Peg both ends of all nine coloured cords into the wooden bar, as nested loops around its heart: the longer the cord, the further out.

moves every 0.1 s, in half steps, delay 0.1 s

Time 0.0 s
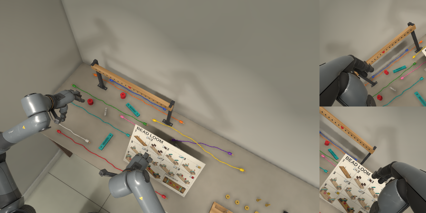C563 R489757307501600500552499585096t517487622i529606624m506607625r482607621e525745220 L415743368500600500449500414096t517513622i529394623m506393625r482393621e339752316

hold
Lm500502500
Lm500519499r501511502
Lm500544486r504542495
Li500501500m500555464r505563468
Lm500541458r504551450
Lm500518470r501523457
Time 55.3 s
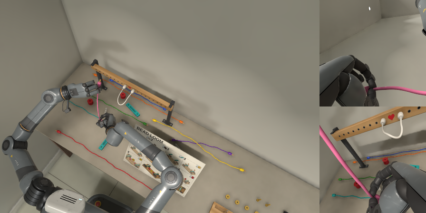C563 R434811386421555528549529582000t517534608i524551609m506544572r487540564e528764299 L442743399575526561442569543000t517462607i524449608m506455563r486457556e336798342

Rm500500497r500500497
Rt501509496m500500497r500500497
Ri499493496m500500497r500500497
Rm500500497
Rt501510496i499492495m500500497r500501498
Rm500500497
Rm500501498r500501499
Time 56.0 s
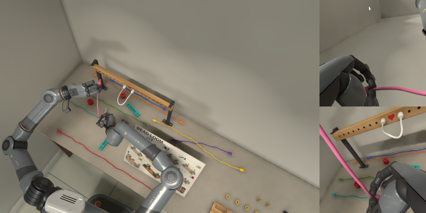C563 R434811386421555528549529582000t517535608i524551609m506544565r487541558e528764299 L442743399575526561442569543000t517462607i524449608m506455563r486457556e336798342

Rt502510495r500501499
R502500500502500498500t502511495i500491494m500501499r500501499 L500500500
R504498500504498496500r500501499 L502504502498502500500
R510494499510496493500 L503510508496502502500
R516492501515494489500i499490494 L505518512494502504500
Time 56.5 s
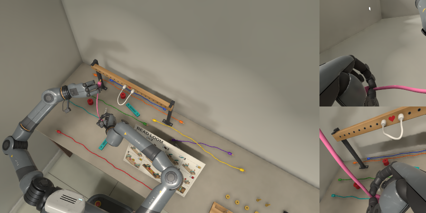C563 R435811386422556528549526583000t517536608i524551609m506545563r486543557e528764299 L442743400576526560442569543000t517462607i524449608m506455563r486457556e336798342

R524488500519494483500t502512494e507476485 L507524515490502507500
R528486498522492478500i499490493e511476481 L510528519489502509500
R532482498524490476500t502513493i499489492e518482477 L510530519489502509500
R538480497524488476500t502514493i499488492e520484474 L510534521487502509500
R542478499524488476500t502515492i499487491e520482470 L512534521487502509500
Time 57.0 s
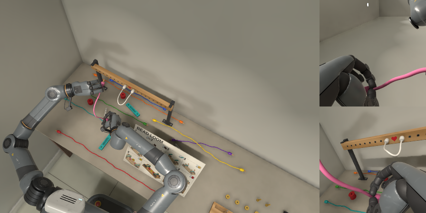C563 R443807386431564535544499590000t517536608i524551609m506545563r486543556e531759294 L444751404575537555438569538000t517462607i524449608m506455563r486457556e338797343

R544478499524488476500 L512534521487502509500
R544478501522488476500t503515492 L510534523487502509500
R546478502522488474500 L510536521487502511500
R549478506522486474500 L510536521485500511500
R549480510520486474500 L510536523485500509500
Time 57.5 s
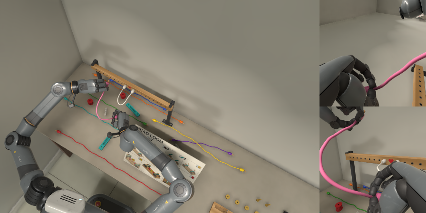C563 R456801387443570542530470591000t517537608i524550608m506545563r486543556e537755285 L447762410572551548432567530000t517462607i524449608m506455563r486457556e340794346

R549482514520486474500 L510538523487502509500
R546482519520486474500 L512538523487502511500
R544484523518486473500 L512538521485502511500
R542486525518486473500 L512538521485500509500
R536486529516486473500 L510538521485500509500
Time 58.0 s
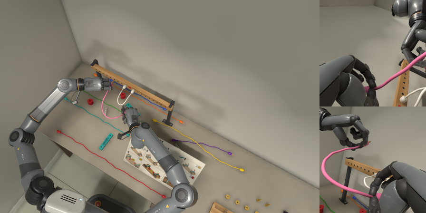C563 R469797392455575549507449586000t517537608i524550608m506545563r486543556e539750280 L450773417567564538426564522000t517462607i524449608m506455563r486457556e345792349

R531488536514486471500 L512538521485500511500
R525488540514486469500 L512538523485500511500
R521490542514488469500 L510538523485500511500
R516494545511488467500 L512540521485500511500
R510496547507488467500 L514540519485500511500
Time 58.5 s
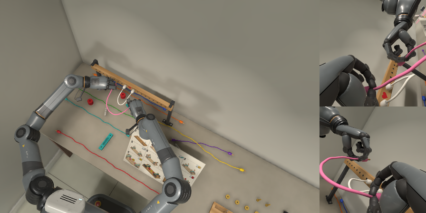C563 R476794401469579553482440578000t517537608i524550608m506545563r486543556e529740283 L453783422561574529421560514000t517462607i524449608m506455563r486457556e352791353

R506496546506490469500 L513538517485500509500
R501498540504492472500 L509534517488500507500
R500498532502494478500 L509526513492500507500
R502498522503496486500 L507516508494500504500
R501500510501498492500 L504508504496498502500
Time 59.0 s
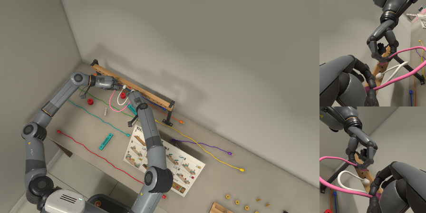C563 R478793414486582555458445572000t517537608i524550608m506545563r486543556e511733292 L456793427554582519416554507000t517462607i524449608m506455563r486457556e359791356

hold
R500498500
hold
hold
R500504502498504502500 L500502500498498502500
R500510502496506504500 L500506502494496502500
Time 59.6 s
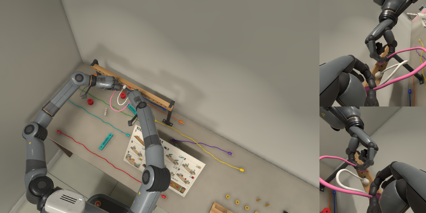C563 R478793415488582555456446572000t517537608i524550608m506545563r486543556e509733293 L456794427553583518416553505000t517462607i524449608m506455563r486457556e360791356

R500514504494510506500 L502510504488492503500
R502516506493512509500 L502514504486488503500
R502516506493512509500 L502516504486488503500
R502516504493512509500 L502514504488490503500
R502510506494508506500 L502508506492494503500
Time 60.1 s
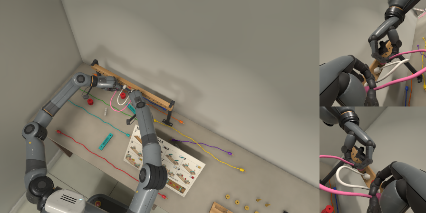C563 R479797416488585552467447578000t517537608i524550608m506545563r486543556e506733295 L457797428550586513414551493000t517462607i524449608m506455563r486457556e360790357

R505504508 L504504506496496502500
R505500508 L504502506
R504502506 L507500508
R504498506 L505498508
R507496508 L505496508
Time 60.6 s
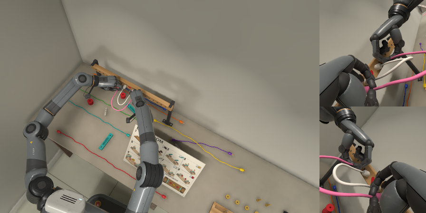C563 R480799418487586550471448581000t517537608i524550608m506545563r486543556e503734297 L458799430548587512414549488000t517462607i524449608m506455563r486457556e362789357

R507494508 L505494508502498498500
R509492509 L505496510506498496500t501493497
R511494511 L505500512508496495500t501491496i499507496
R511498513 L505500512508496495500t501490495i499508495
R511500511500502500500 L507500510t502489494i499509494
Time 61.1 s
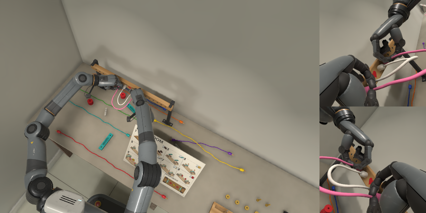C563 R480798419487586550471448581000t517537608i524549608m506545563r486543556e501734297 L458798431550585515415552488000t517462608i524449608m506455563r486457556e363790357

Lt502487493i499510493
Lt502486492i499511492
hold
R509500507 L505502508i499511493
R513500515 L509502513
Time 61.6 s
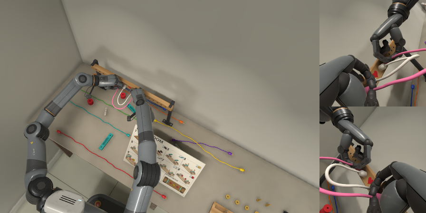C563 R481798419487586550471449581000t517537608i524549608m506545563r486543556e501735298 L459798432551584517416553489000t517462607i524450608m506455563r486457556e363791357

R518502521 L514504521
R524502526 L516506529
R527504532 L517508533
R526504530 L514506529
R522504524 Lt502483493
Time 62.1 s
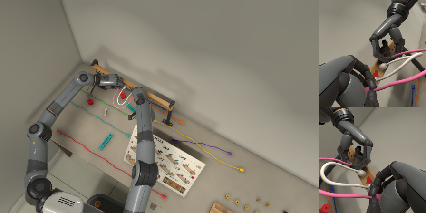C563 R482798421487586550471449581000t517535608i524547608m506545563r486543556e499737300 L460798433551584517416553489000t517464607i524452608m506455563r486457556e367791358

L510506529
hold
L512506529
hold
R522504522 L510506527
R511502509 L505502514
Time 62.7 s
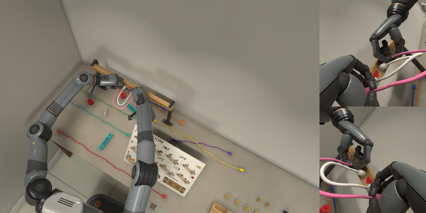C563 R482798421487586550471448580000t517535608i524547608m506545563r486543556e500737300 L460798433551584517416553489000t517465607i524452608m506455563r486457556e367791358

R502500498 L498500500
R500500496i499489491 L498498498
R500498498t503516492 L500498498i499510492
Lt502484492i499511492
hold
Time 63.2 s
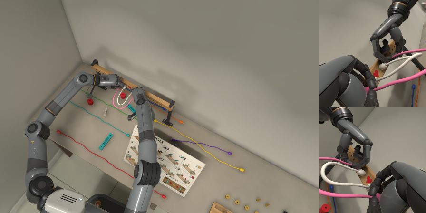C563 R482798420487586550472448581000t517536608i524548608m506545563r486543556e501735298 L460798433551584517416553489000t517463608i524450608m506455563r486457556e363790358

R500498500 L502498500i499511492
Rt502510495i500494495m500499503r500499502 L500498500t502490494i500506495m500501503r500501502
Rt501501498i501505499m500498507r500499505 Lt500499498i500495499m500502507r500501505
Rt500494500i501513500m500499507r500497507 Lt500506499i501488500m500500507r500500507
Rt500493501i501514501m500499508r500498507 Lt500508500i501488501m500501508r500500507
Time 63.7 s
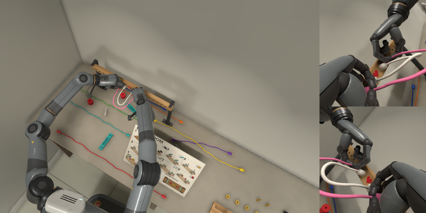C563 R482798420487586550472449581000t517537607i524550608m506544566r487542559e500735298 L459798433551584517416553489000t517462608i524449608m506456566r487458558e363791358

R500498498t501493500i501512501m500500506r500499505 L502498498t501508500i501491501m500500506r500501505
R500500498t501496500i500504501r500500503 Lt500504501i500497501r500502503
Rt501499500 Lt500501500r500501502
Rt500501500i500499500 Lt500499500i500501500
Ri500499500
R502500498i500499500 L498498500
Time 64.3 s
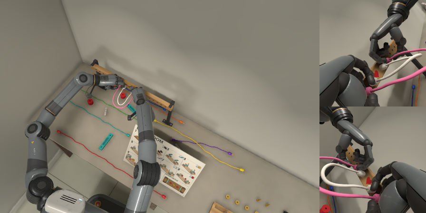C563 R481797420487586550471448581007t517529608i525563609m506543575r487540566e500735298 L459798433551584517416553489007t517470607i525437609m506456575r487460567e363790358

R504494494i500499500 L494492498
R507486491 L492486499
R519474483502500502500 L488482497
R532464475504500502500 L486480495
R552458470506502502500 L487482493
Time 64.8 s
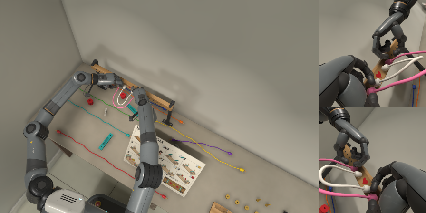C563 R484794418487585551472447580006t517530607i525562609m506543575r487540566e502732296 L457795433551584517416553489007t517470607i525437609m506456575r487460567e362789357

R569458465510504501500 L487486491
R583464461512504501500 L487490493498498498500
R591474463514506501500 L491494493
R598484466516508501500 L493498492
R600494468514510499500 L494498494498500498500
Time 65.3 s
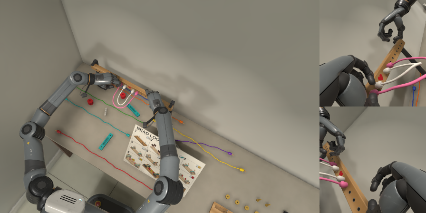C563 R506784408489578561476438575006t517530607i525562609m506543575r487540566e520730282 L454792430552584517417554488007t517470607i525437609m506456575r487460567e358788356

R602500470514510499500 L494498494498498498500
R600502470512510497500 L494498494
R600502468512510497500 L494498494500500498500
R598502468510512497500 L494498496
R600504468508512497500 L496500496498498498500
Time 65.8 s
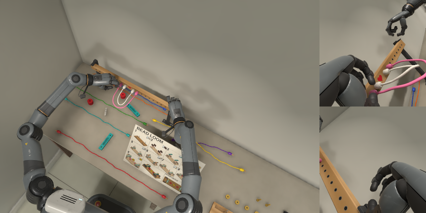C563 R534784400497571571482430569006t517530607i525562609m506543575r487540566e539741268 L452791429553583516417555486007t517470607i525437609m506456575r487460567e355788355

R600504468508512495500 L496500496
R602506468508512495500 L496500496
R600508468506514498500 L498498496500500498500
R598512466504514498500 L498500496498498498500
R598514466504514496500 L496502496
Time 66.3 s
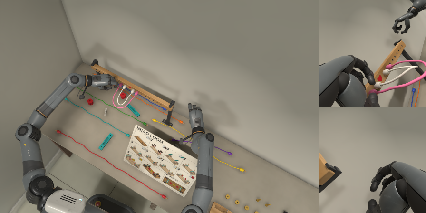C563 R563785391509566575488426566006t517530607i525562609m506543575r487540566e547749258 L451791428554583516418556485007t517470607i525437609m506456575r487460567e354789354

R596518466502514496500 L496502496
R596522465502516498500 L498500496500500498500
R594528465500518498500 L498500496
R592536465498518498500 L498502496498498498500
R586544465498518498500 L498502496
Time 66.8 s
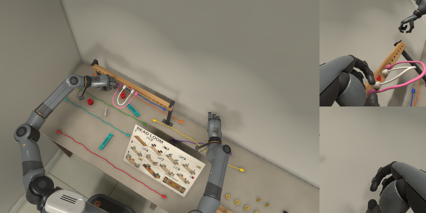C563 R590792381522565573496426567006t517530607i525562609m506543575r487540566e550755253 L451792427554582516419557484007t517470607i525437609m506456575r487460567e352789353

R582552466496520498500 L498502496
R576560468494522498500 L498502496
R568568471492522499500 L498502496498500498500
R558578471488522499500 L496502496498498498500
R550584472484522499500 L496502496
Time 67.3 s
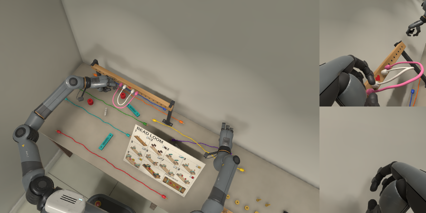C563 R611809372536569563508430571006t517530607i525562609m506543575r487540566e553763253 L450792426555582515420557482007t517470607i525437609m506456575r487460567e351790352

R540588475482524499500 L498502496500500498500
R534590475480526502500 L498502496498500498500
R526590478478526502500 L498504496498498498500
R521586480476524502500 L498504496
R518576477474524502500 L498504494
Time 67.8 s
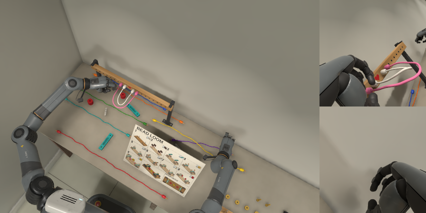C563 R621834364547579539527445579006t517530607i525562609m506543575r487540566e555775254 L449793425556581515421558480007t517470607i525437609m506456575r487460567e349790351

R517562481472524502500 L498502494498500498500
R518548479470524504500e494510533 L498504496
R518532479470522504500 L498504496
R518520479474518502500 L500502496500498500500
R517510483478514502500 L500500496
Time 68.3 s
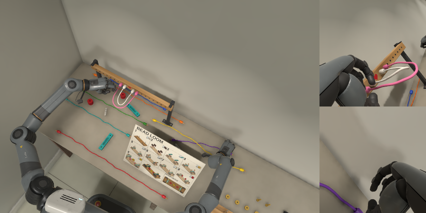C563 R626848357549587506546468583006t517530607i525562609m506543575r487540566e554780261 L449794424557581514422559479007t517470607i525437609m506456575r487460567e347791351

R513504485484510501500
R507498491490506501500
hold
R502498500 L500500498
R502500500500500500500
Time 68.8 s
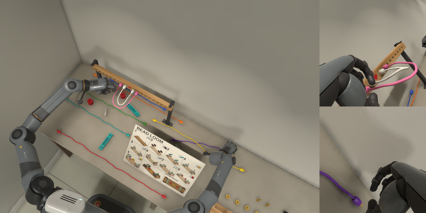C563 R629849354548588494552478583006t517530607i525562609m506543575r487540566e553780265 L449794423557581515422559479007t517470607i525437609m506456575r487460567e347791350

R500500500
R500502500
R502510504
R507524508
R509542511
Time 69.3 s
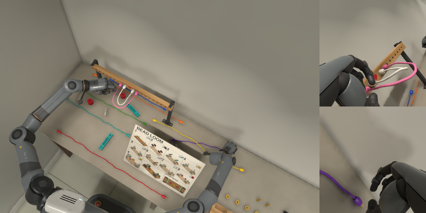C563 R629851354548588494552478583006t517530607i525562609m506543575r487540566e553781266 L449794423557581515422559479007t517470607i525437609m506456575r487460567e347791350

R511554513
R509548509
R504536504
R502522502 L498500500500500498500
R500514500
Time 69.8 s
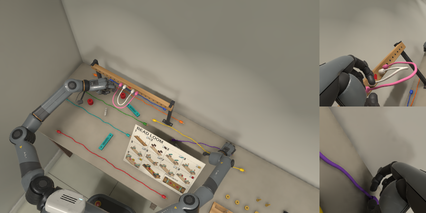C563 R631863357548588494552478583006t517530607i525562609m506543575r487540566e550791273 L449794423557581515422559479007t517470607i525437609m506456575r487460567e347791350

L500500500
hold
hold
Rt501503501i500495500
R500502500
Ri500495500
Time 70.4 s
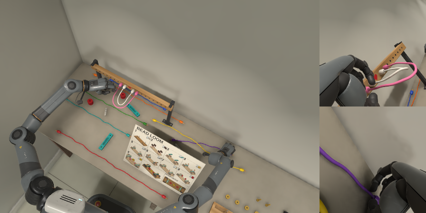C563 R631863357548588494552478583003t517532607i525560609m506543575r487540566e549792274 L449794423557581515422559479007t517470607i525437609m506456575r487460567e347791350

Rt500503500i499495500
Ri499495500
Rt500503500i499495500
Rt501498500i500495499
Ri500495499
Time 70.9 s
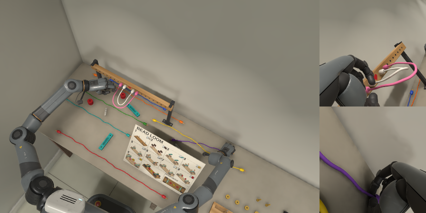C563 R631863357548588494552478583000t517535608i524553609m506543575r487540566e549792274 L449794423557581515422559479007t517470607i525437609m506456575r487460567e347791350

Ri500495499
R500500500i499495498
R500490498t501507498i500496497m500500499r500501499
R500474496t502513496i499492494m500500497r500500497
R497454492t502513495i500491494
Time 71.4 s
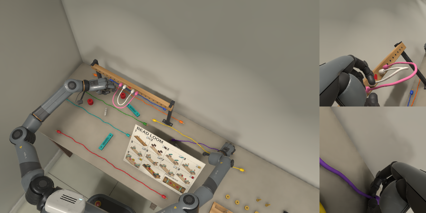C563 R631863357548588494552478583000t517532607i524550609m506543575r487540566e550792273 L449794423557581515422559479007t517470607i525437609m506456575r487460567e347791350

R493444488t501508497i500494496m500500497r500500497
R493446487t501508497i500493496m500500497r500500497
R495458488m500500497r500500497
R498478494m500500497r500500497
Rm500500497r500500497
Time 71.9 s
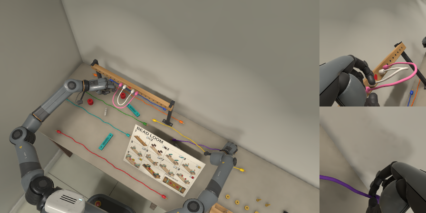C563 R630849354548588494552477583000t517534608i524551609m506544569r487540561e553782266 L449794423557581515422559479007t517470607i525437609m506456575r487460567e347791350

Rm500500497
Rm500500497r500501498
Rm500500497
Rm500501498r500501499
R500494500m500501498r500501499 L498500498498500500500
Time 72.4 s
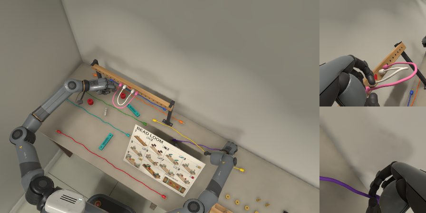C563 R630849354548588494552478583000t517534608i524551609m506544565r487541558e553781266 L449794423557581515422559479007t517470607i525437609m506456575r487460567e347791350

R496484504r500501499 L496502496
R491466509504500500500r500502499 L493502492496498500500e494508494
R485446513508498501500 L489502489492498501500e492504495
R477426518510498501500 L487502483490498499500e483498489
R471412520512500499500 L483504481488496499500
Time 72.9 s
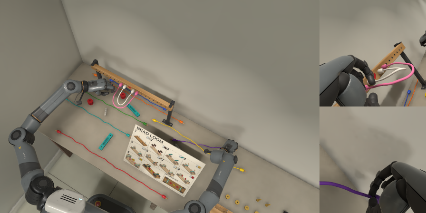C563 R628840356548588498551475582000t517534608i524551609m506545563r486543556e553778264 L447795421557581512422558475007t517470607i525437609m506456575r487460567e345792349

R467402521512500499500 L480504479488494499500
R464400521512498499500 L480504479488494499500
R461402519512498499500 L481506481488496497500
R459404519512498499500 L481506481488496497500
R455406520512498499500 L482506479488496497500
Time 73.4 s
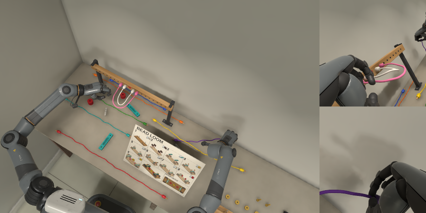C563 R618813362549587509550464579000t517534608i524551609m506545563r486543556e553767257 L442796416558581505425556465007t517470607i525437609m506456575r487460567e339790345

R453406520512498499500 L483506481488496499500
R451406520512496499500 L483506481488496499500
R452410522512496499500 L482506479488496497500
R450410524512496499500 L482508479488494497500
R446412526512494499500 L484506481488494497500
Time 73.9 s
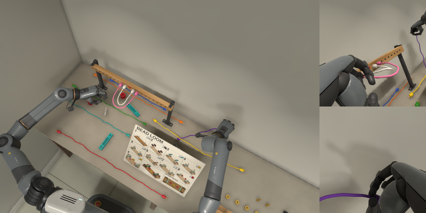C563 R605788369549585520547454576000t517534608i524551609m506545563r486543556e552760253 L437798410560580498428553455007t517470607i525437609m506456575r487460567e332789340

R444414526512494497500 L484506481488496497500
R442416527512494497500 L484508479488496499500
R440416529512494497500e487472513 L486508479488494499500
R438418529510494497500 L486508481488494497500
R436418529510494497500 L486508481488496497500
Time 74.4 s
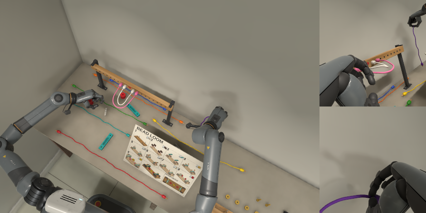C563 R589764376550580532542445572000t517534608i524551609m506545563r486543556e550754255 L433800404562578492432549446007t517470607i525437609m506456575r487460567e327786334

R434420529512492495500 L486510481486496497500
R434424527512492495500 L486508481486494497500
R432426525510492495500 L488508481488494497500
R430426524510492495500 L488508481488496499500
R425426522510492495500 L489510483488496499500
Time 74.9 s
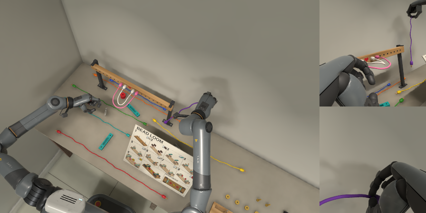C563 R571742384550575544534437569000t517534608i524551609m506545563r486543556e546748261 L430802399565575486436543437007t517470607i525437609m506456575r487460567e323783328

R423430522510490493500 L491508483488494497500
R421430518510490493500 L491508483486494497500
R419432514510490493500 L493506483486494499500
R417436510510490493500 L493506483486494499500
R414440509508490493500 L493508485486494499500
